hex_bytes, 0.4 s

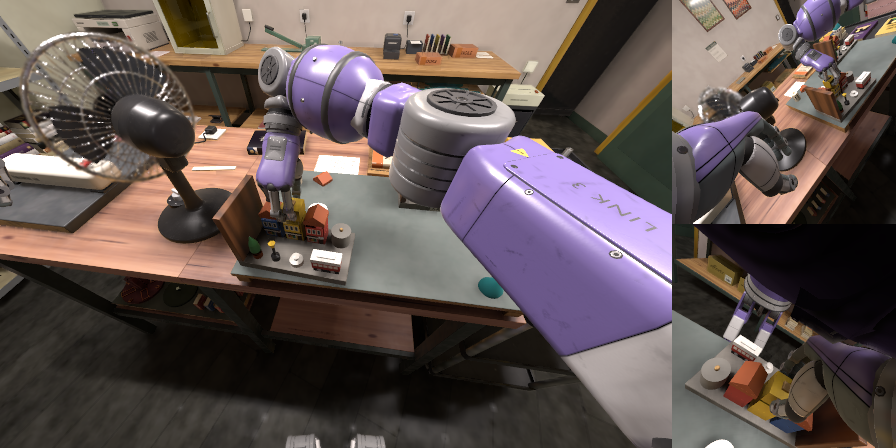R -88 315 322, 1 100 0, -21 0 -98, 30, tips 15 23 124, 23 67 125, 6 68 125, -11 43 56. L -431 183 189, 0 100 0, -49 0 -87, 29, tips 15 -24 124, 24 -68 125, 6 -70 125, -10 -40 66. Base. Head 0 49. Camera 466, 0 75 66, 100 0 0

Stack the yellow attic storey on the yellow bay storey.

8028038AB800800800D7F800800800800800800800800800800800800800800800800800800B19800800800800800800800800800800800800800800800800800
